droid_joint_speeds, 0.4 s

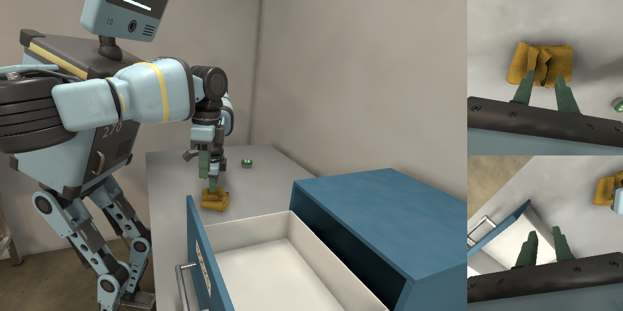R joints 123 46 -89 104 -81 97 -129, 488 -225 242, 0 -1 -100, -14 99 -1, 25. L joints 114 2 -106 85 -88 88 -90, 450 0 78, -4 25 -97, -13 96 25, 35. Torso joints 435. Base. Camera 653 -749 500, -16 92 -37, 98 20 5

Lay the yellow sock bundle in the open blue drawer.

[-0.01, -0.43, -0.14, 0.01, -0.09, -0.09, 0.42, 0.84, 0.13, 0.72, 0.09, 0.53, -0.03, -0.15, -0.19, 0.52, 0.000, 0.000, 0.000, 0.000]
